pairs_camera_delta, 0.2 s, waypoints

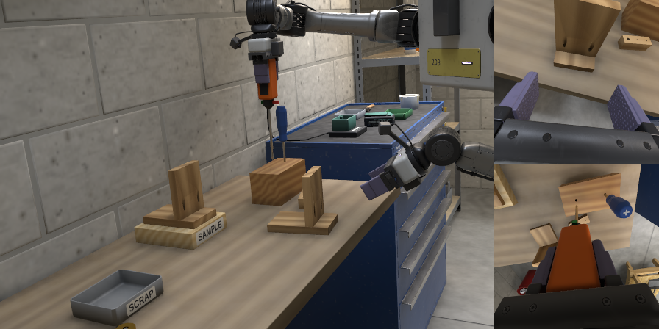R 53 -234 1488, 8 96 26, 48 -27 84, 42. L 286 44 1257, -75 48 45, 37 -25 89, 94. Base. Camera 471, -10 -97 -23

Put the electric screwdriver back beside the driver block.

R: position x=-10 y=+8 z=+13 rotation rx=-0.3 ry=+0.1 rz=-0.4 grip=-10 | L: position x=+0 y=+1 z=+0
